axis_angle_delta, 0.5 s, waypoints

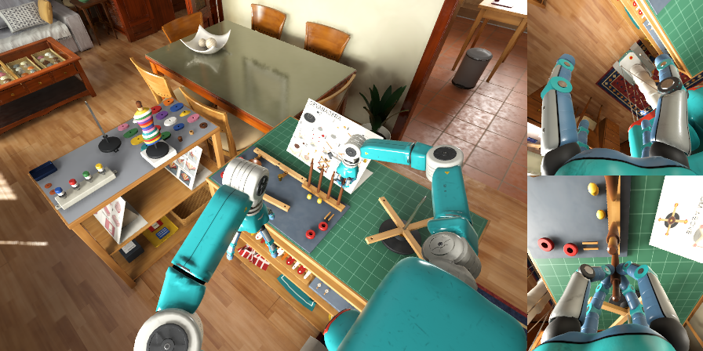R 437 -563 174, 1 0 -100, -72 -69 -1, 9, tips 0 -10 123, 11 0 123, 0 12 123, -11 0 123. L 419 -14 493, 0 0 -100, -1 -100 0, 126, tips 0 73 123, 73 0 123, 0 -73 123, -73 0 123. Base. Camera 144 225 1133, 45 -47 -76, -74 -67 -2

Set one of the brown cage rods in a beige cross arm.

right position: -2.8 -2.2 4.3; rotation: 0.00 0.01 1.00 10.9; gripper: 0.0; thumb: 0.0 1.2 -0.7; index: -2.0 0.0 -1.2; middle: 0.0 -1.8 -1.1; ring: 1.9 0.0 -1.2
left position: 0.0 0.0 0.0
base: 0.0 0.0 0.0
